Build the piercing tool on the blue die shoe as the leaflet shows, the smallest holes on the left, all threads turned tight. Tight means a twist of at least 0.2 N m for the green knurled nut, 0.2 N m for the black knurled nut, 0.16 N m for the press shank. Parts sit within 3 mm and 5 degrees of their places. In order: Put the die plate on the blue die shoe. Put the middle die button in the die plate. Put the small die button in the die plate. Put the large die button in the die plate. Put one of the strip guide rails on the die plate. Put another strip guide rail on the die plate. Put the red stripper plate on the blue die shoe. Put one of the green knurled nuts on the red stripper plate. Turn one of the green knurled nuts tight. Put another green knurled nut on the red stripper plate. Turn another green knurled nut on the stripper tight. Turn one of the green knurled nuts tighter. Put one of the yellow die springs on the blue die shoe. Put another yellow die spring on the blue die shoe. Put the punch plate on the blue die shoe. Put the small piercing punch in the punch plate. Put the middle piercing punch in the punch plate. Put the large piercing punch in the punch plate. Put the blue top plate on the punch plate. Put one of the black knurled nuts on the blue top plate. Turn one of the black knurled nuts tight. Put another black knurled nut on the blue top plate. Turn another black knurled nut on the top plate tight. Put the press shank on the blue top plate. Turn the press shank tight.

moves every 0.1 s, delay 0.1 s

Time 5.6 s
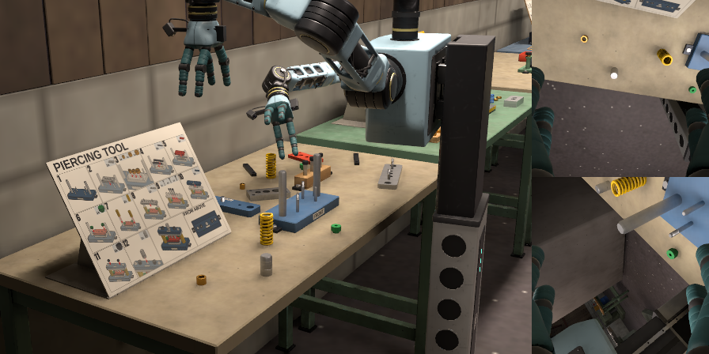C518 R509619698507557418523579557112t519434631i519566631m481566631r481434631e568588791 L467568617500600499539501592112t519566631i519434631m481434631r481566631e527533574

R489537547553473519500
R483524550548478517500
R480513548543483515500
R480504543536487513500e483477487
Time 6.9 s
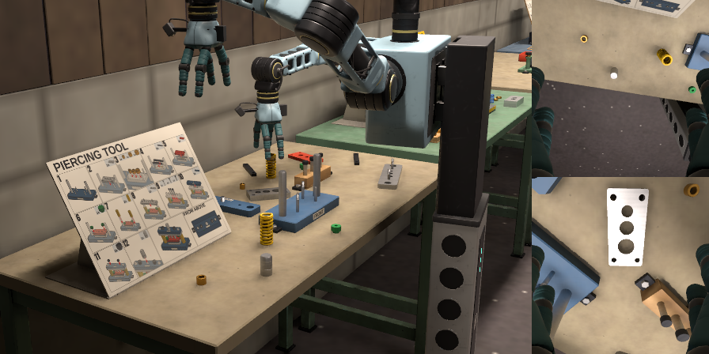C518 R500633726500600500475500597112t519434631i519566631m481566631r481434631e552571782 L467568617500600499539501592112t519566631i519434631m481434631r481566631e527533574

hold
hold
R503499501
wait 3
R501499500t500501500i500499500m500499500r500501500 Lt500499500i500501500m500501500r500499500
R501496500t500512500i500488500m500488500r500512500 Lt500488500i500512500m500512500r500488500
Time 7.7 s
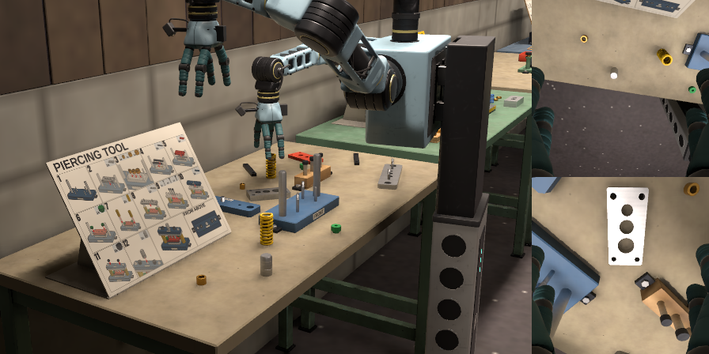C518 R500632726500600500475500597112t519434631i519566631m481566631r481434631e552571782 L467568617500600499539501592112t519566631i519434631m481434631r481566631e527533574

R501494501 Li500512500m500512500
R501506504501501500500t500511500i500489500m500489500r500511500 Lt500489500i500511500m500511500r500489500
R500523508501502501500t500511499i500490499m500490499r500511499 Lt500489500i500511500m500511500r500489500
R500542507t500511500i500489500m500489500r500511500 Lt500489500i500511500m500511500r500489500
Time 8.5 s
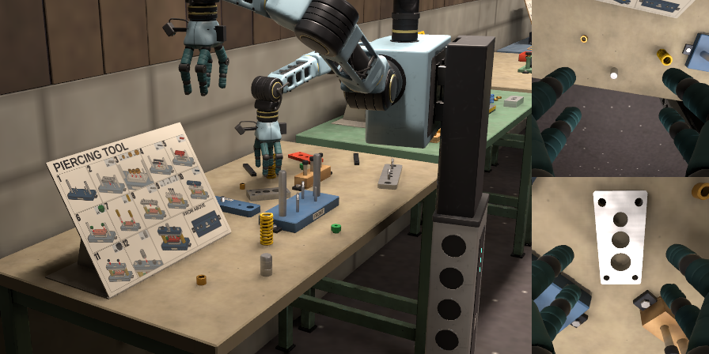C518 R500646728500600501477499597070t519457631i519543632m481543632r481457632e552577782 L467568618500600499539501592066t519540631i519458632m481458632r481542632e527533574

Rt500496499i500505499m500505499r500494499 Lt500489500i500512500m500512500r500489500
Rt500495500i500507500r500493500 Lt500495500i500506500m500506500r500494500
Lt500496499i500506499m500506499r500494499
Rm500505500 Lt500497499i500504499m500504499
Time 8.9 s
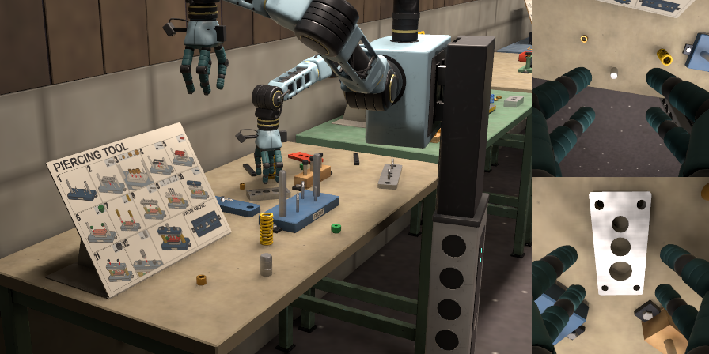C518 R500652728500600501476499597062t519460631i519538631m481538631r481461631e552579782 L467568617500600499539501592041t519527632i519470632m481470632r481530632e527533574

Lt500493499i500510498m500510498r500490498
Lt500498500i500503500m500503500r500497500
Lt500502500i500500501m500500501r500500501
L503499501i500497501m500497501r500502501
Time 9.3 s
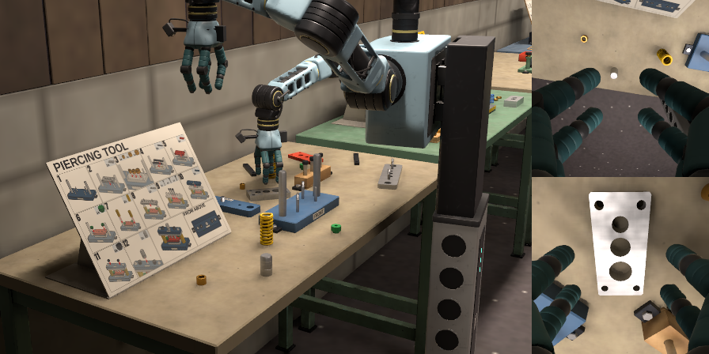C518 R500652728500600501476499597069t519457631i519543631m481543631r481457631e552579782 L467568617500600499539501592029t519522631i519477630m481477630r481523630e527533574

hold
L503498501i500499500m500499500
hold
hold
R501503500
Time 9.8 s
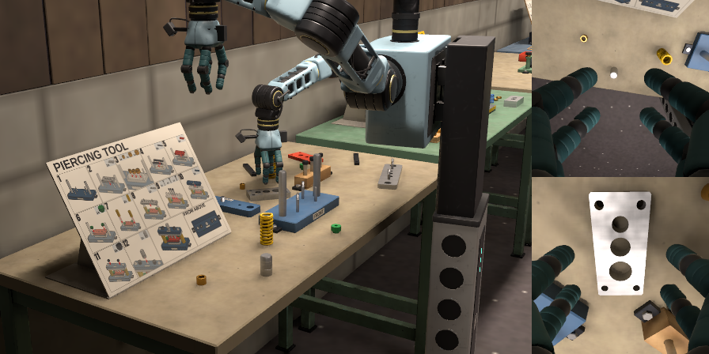C518 R500652728500600501476499597069t519457631i519543631m481543631r481457631e552579782 L468568618500600499539501592035t519526631i519475631m481475631r481525631e527533574

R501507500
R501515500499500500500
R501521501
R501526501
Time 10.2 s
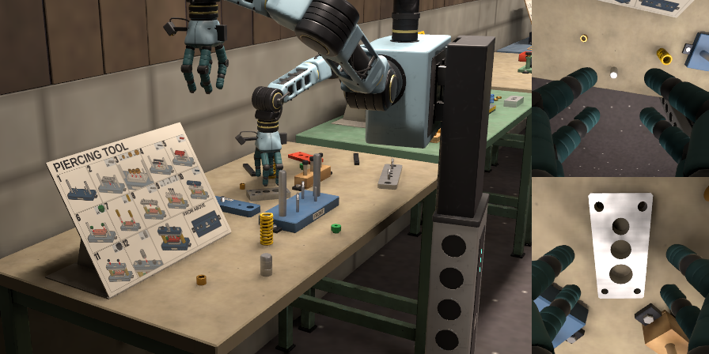C518 R500654728500600500476499597069t519457631i519543631m481543631r481457631e552580781 L468568618500600499539501592035t519526631i519474631m481474631r481525631e528533574

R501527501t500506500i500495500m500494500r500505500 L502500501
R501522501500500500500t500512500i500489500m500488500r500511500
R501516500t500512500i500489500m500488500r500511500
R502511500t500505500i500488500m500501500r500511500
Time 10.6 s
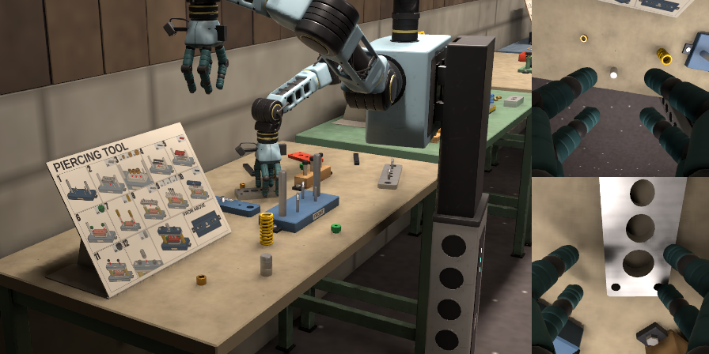C518 R499662728500600500477500597060t519463631i519540631m481539631r481461631e552584780 L468568618500600499539501592035t519526631i519474631m481474631r481525631e528533574

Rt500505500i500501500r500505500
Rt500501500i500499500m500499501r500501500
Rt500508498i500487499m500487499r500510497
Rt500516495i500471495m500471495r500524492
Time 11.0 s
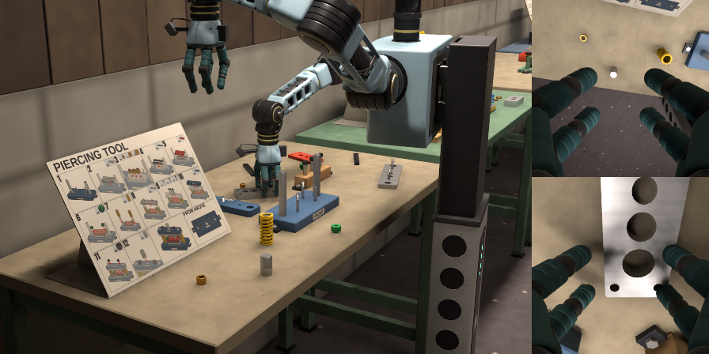C518 R499662728499600502477497597054t519471631i519540630m481539630r481470632e551584779 L468568617500600499539501592035t519526631i519474631m481474631r481525631e527533574

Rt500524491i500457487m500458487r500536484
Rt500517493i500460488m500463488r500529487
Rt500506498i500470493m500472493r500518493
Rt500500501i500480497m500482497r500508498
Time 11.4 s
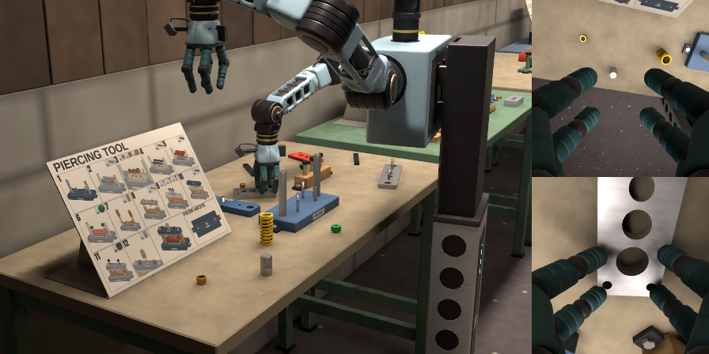C518 R499662729499600503477497597037t519483628i519536630m481533630r481480628e551584779 L468568618500600499539501592035t519526631i519474631m481474631r481525631e527533574

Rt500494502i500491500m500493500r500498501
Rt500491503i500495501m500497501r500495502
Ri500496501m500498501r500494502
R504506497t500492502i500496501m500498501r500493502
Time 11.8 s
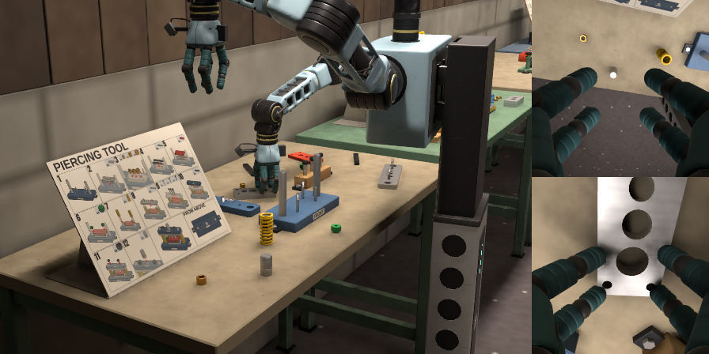C518 R499662729499600502477498597039t519480629i519536630m481533630r481480628e551584780 L468568618500600499539501592035t519526631i519474631m481474631r481525631e527533574

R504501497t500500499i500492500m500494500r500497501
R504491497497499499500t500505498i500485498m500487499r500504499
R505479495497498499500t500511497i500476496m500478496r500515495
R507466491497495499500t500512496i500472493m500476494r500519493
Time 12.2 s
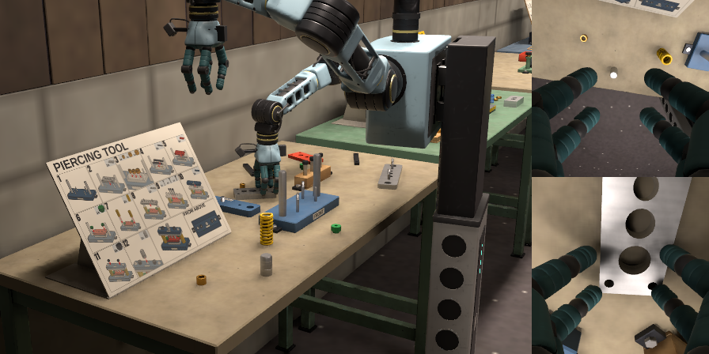C518 R499662729500600502476498597044t519476629i519537631m481533630r481477629e551584780 L468568618500600499539501592035t519526631i519474631m481474631r481525631e527533574

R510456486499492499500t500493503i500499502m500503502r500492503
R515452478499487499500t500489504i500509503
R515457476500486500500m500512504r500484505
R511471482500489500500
